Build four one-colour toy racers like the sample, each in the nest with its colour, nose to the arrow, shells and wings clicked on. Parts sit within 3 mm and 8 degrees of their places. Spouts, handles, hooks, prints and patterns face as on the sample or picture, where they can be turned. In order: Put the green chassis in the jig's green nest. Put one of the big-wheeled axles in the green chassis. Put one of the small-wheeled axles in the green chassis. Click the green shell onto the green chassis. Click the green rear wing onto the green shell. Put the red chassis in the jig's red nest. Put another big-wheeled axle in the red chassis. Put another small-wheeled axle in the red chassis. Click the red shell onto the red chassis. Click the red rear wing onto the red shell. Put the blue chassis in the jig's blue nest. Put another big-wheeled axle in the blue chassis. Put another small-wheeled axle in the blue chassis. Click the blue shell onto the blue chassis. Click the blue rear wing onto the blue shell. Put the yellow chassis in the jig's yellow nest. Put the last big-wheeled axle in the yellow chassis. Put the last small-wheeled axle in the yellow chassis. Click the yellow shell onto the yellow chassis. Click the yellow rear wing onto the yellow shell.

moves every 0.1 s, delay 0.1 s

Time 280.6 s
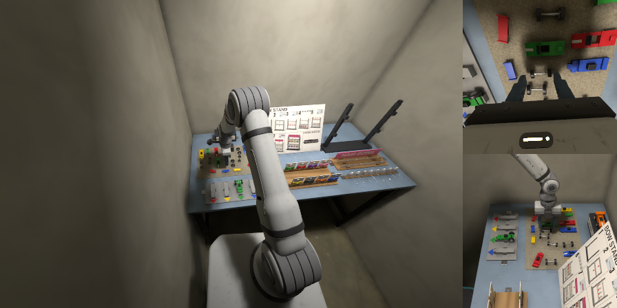C548 R493682404500600500489500599051e513555344 E497548

hold
hold
R501508501500499500500
R501517502
R500518502500499500500
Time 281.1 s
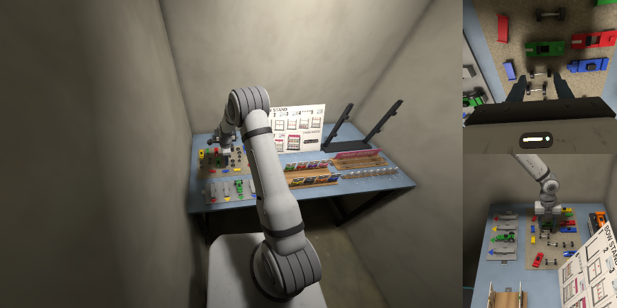C548 R493683405500600500488500599051e512556345 E497548

R500512501500499500482
R500506500
hold
hold
hold
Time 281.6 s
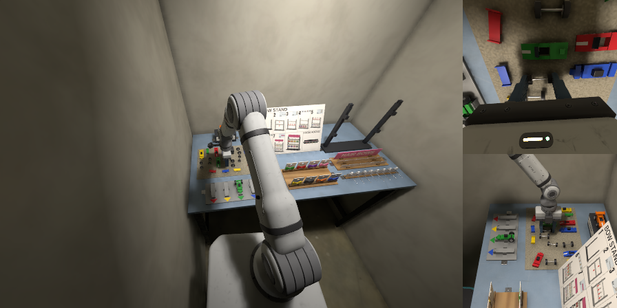C548 R493689405500600500487500599044e512560347 E497548

R500501499
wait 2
R500499499500501500500
R501495497500502500500
R503485490500509500500
R507476481500517500500
R512469470500527500500
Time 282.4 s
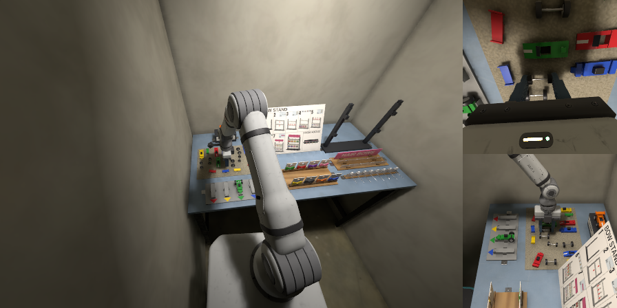C548 R494686403500600500492500600043e512557345 E497548

R515467462500535500500
R517470457500539499500
R517476455499540499500
R517486455499540500500
R517494455499541500500
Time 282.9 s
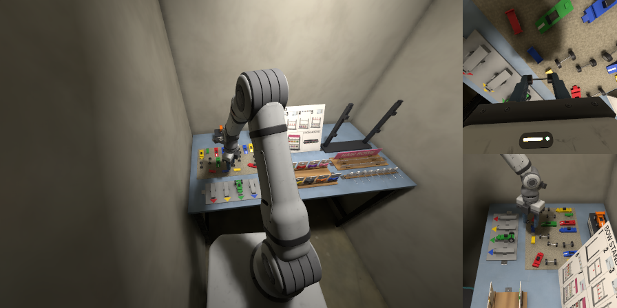C548 R501672385500600501549499587043e518539330 E497548

R517504455500541499500
R517512456500540499500
R516521458499537500500
R514526463499533500500
R510522474500524500500
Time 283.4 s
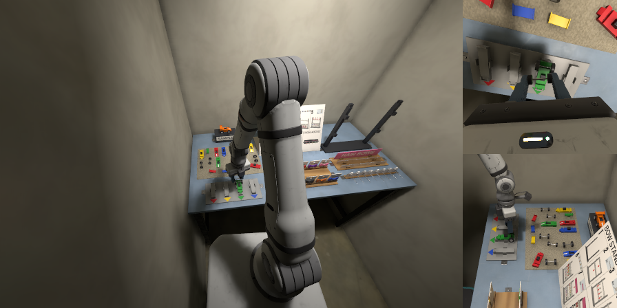C548 R510675363500600500594500535043e521533323 E497548

R505513486500514499500
R502506495
R500504498
R500503500
hold
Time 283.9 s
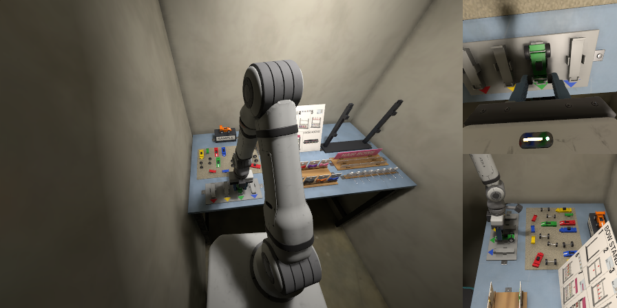C548 R512682355500600500599500512043e521535326 E497548

hold
R500499500
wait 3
R500499500
hold
hold
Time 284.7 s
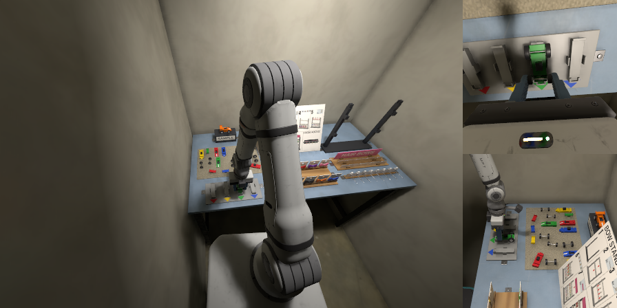C548 R513682355500600500599500512043e521535326 E497548

hold
R500502500
R500504499
R500507500
R500508500
R500508500
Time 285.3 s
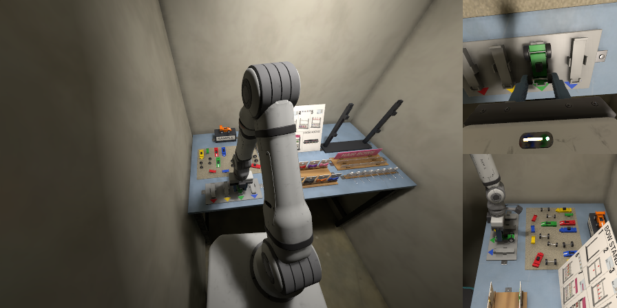C548 R512684355500600500599500512043e520536327 E497548

R501506500
hold
R500501500
hold
hold
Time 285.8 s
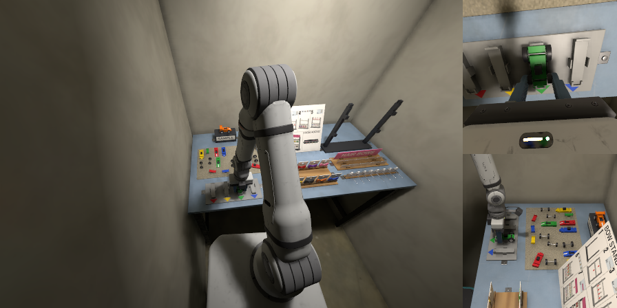C548 R513686355500600500599500512043e520538329 E497548

hold
hold
hold
hold
R501501500
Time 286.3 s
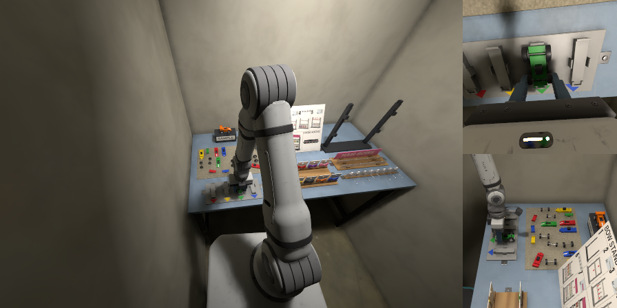C548 R513686355500600500599500512043e520538329 E497548

hold
R500501500
R500501500500501500500
hold
hold
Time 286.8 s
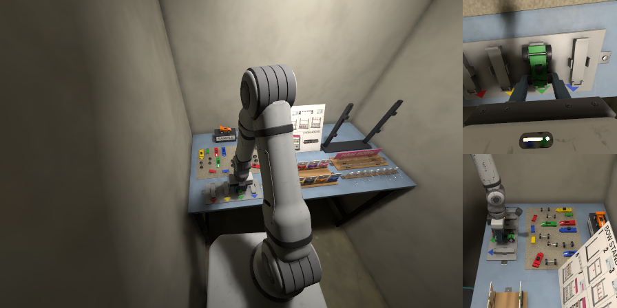C548 R513686355500600500599500512043e520538329 E497548

hold
hold
hold
R500500500500500500510
R500500500500500500508
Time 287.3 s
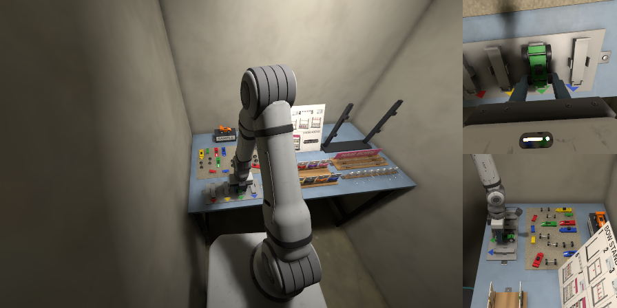C548 R513686355500600500599500512043e520538329 E497548

hold
hold
hold
R500497500
R500492500
